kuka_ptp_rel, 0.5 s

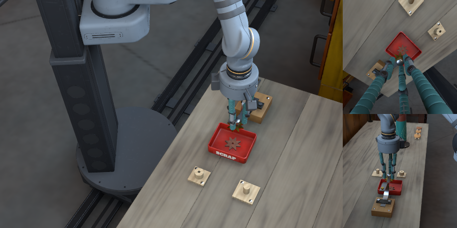R joints 7 54 42 106 -9 38 141, 402 -339 103, 0 1 -100, -52 -85 -1, 29. Torso joints 706. Base. Camera 280 -1242 1212, -4 64 -76, 100 -1 -6

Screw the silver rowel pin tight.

PTP_REL {A1 2.26, A2 -3.12, A3 -0.59, A4 1.41, A5 0.02, A6 -0.86, A7 -20.43}
GRIP(29.2)
